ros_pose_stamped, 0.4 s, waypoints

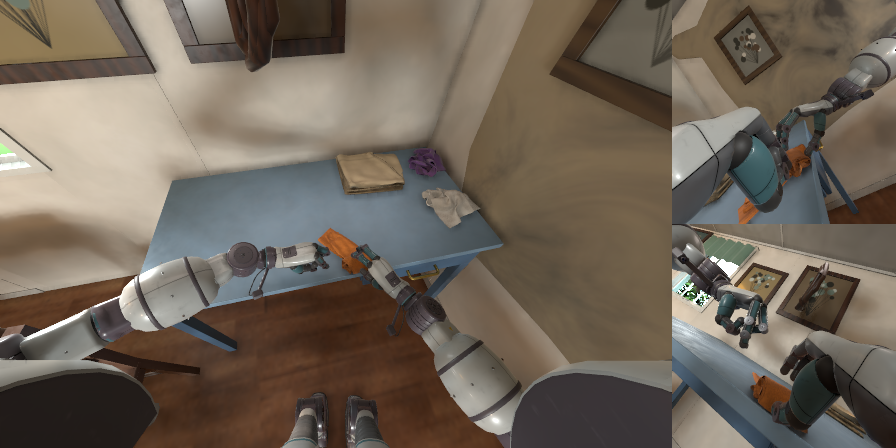R 470 -86 840, 63 47 -62, 50 37 78, 50, tips 22 28 152, 30 99 155, 5 98 154. L 452 40 874, 17 -56 -81, -24 77 -59, 0, tips 30 -54 100, 26 -59 153, 8 -55 93. Base. Head 0 52. Camera 101 0 1541, 62 0 -79, 0 -100 0
right_pose: {position: {x: 0.4704, y: -0.0862, z: 0.8402}, orientation: {x: 0.407, y: 0.804, z: 0.389, w: 0.192}}
right_gripper: {position: 0.0496}
right_thumb: {thumb_x: 0.0218, thumb_y: 0.0282, thumb_z: 0.1520}
right_index: {index_x: 0.0302, index_y: 0.0985, index_z: 0.1548}
right_middle: {middle_x: 0.0054, middle_y: 0.0980, middle_z: 0.1545}
left_pose: {position: {x: 0.4516, y: 0.0398, z: 0.8741}, orientation: {x: -0.141, y: 0.941, z: -0.305, w: 0.044}}
left_gripper: {position: 0.0000}
left_thumb: {thumb_x: 0.0298, thumb_y: -0.0538, thumb_z: 0.1000}
left_index: {index_x: 0.0263, index_y: -0.0593, index_z: 0.1535}
left_middle: {middle_x: 0.0084, middle_y: -0.0546, middle_z: 0.0931}
base: {forward: 0.0000, left: 0.0000, turn_left: 0.000}
head: {pan: 0.001, tilt: 0.908}

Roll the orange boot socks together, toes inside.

right_pose: {position: {x: 0.4706, y: -0.0867, z: 0.8360}, orientation: {x: 0.411, y: 0.808, z: 0.378, w: 0.185}}
right_gripper: {position: 0.0711}
right_thumb: {thumb_x: 0.0210, thumb_y: 0.0062, thumb_z: 0.1533}
right_index: {index_x: 0.0302, index_y: 0.0987, index_z: 0.1548}
left_pose: {position: {x: 0.4523, y: 0.0396, z: 0.8740}, orientation: {x: -0.141, y: 0.941, z: -0.305, w: 0.044}}
left_thumb: {thumb_x: 0.0302, thumb_y: -0.0549, thumb_z: 0.0999}
left_index: {index_x: 0.0263, index_y: -0.0597, index_z: 0.1532}
left_middle: {middle_x: 0.0084, middle_y: -0.0543, middle_z: 0.0933}
base: {forward: 0.0002, left: -0.0001, turn_left: 0.000}
head: {pan: 0.003, tilt: 0.909}
